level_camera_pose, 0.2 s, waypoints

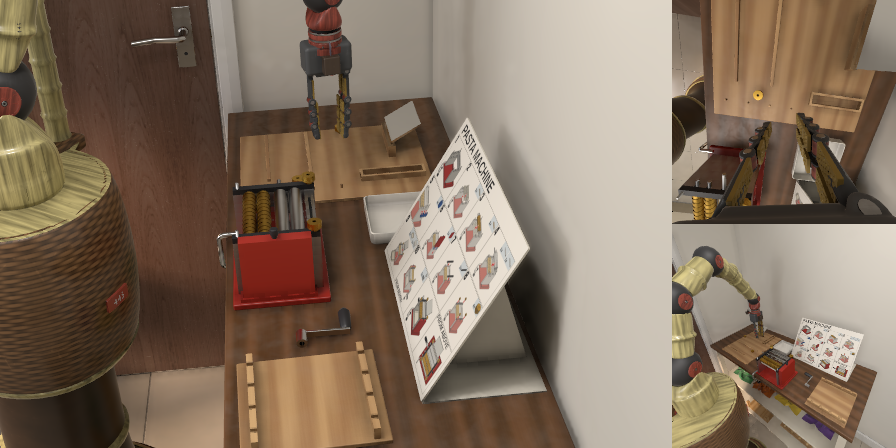R -54 875 1791, -1 100 -1, 96 1 27, 40. Base. Camera 1026, -2 52 85, 100 5 0
R486719698499600499596501527040 B500500500

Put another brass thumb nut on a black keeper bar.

R487721708500600500590500543040 B500501500
